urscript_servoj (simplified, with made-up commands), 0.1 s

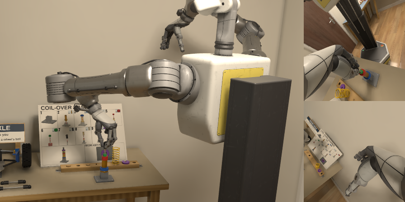R joints 94 74 -47 111 -94 98 -122, 525 -204 583, 0 0 -100, 100 0 0, 104, tips 9 -10 133, 25 112 135, 7 113 135, -11 113 131. L joints 68 44 -72 93 115 -83 -95, 554 128 163, 2 -1 -100, 88 48 1, 3, tips 17 -41 133, 26 -60 135, 7 -60 134, -11 -46 60. Torso joints 831. Base. Camera -839 1092 734, 74 -64 -21, -65 -76 6
right: servoj([1.6352, 1.2836, -0.8252, 1.9308, -1.6377, 1.7122, -2.1324])
right: rq_move(0)
right: set_thumb([0.009, -0.010, 0.133])
right: set_index([0.025, 0.112, 0.135])
right: set_middle([0.007, 0.113, 0.135])
right: set_ring([-0.011, 0.113, 0.131])
left: servoj([1.1822, 0.7701, -1.2558, 1.6224, 2.0134, -1.4504, -1.6505])
left: rq_move(247)
left: set_thumb([0.017, -0.041, 0.133])
left: set_index([0.026, -0.060, 0.135])
left: set_middle([0.007, -0.060, 0.134])
left: set_ring([-0.011, -0.046, 0.060])
set_torso([0.831])
set_base([0.000, 0.000, 0.0000])

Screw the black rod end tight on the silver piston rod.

right: servoj([1.6363, 1.2824, -0.8250, 1.9300, -1.6369, 1.7129, -2.1314])
left: servoj([1.2169, 0.6827, -1.2825, 1.5563, 1.9816, -1.6395, -1.8911])
left: rq_move(255)
left: set_thumb([0.017, -0.055, 0.129])
left: set_index([0.024, -0.051, 0.131])
left: set_middle([0.006, -0.054, 0.131])
set_base([0.000, 0.000, -0.0001])
